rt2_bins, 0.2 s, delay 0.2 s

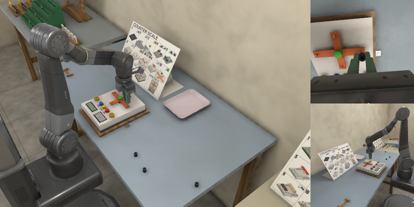R 433 59 107, 0 0 -100, -2 -100 0, 14. Base. Camera -114 -931 1050, 44 61 -65, 80 -60 -1

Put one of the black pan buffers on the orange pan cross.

0 128 128 128 128 128 128 255 128 128 128
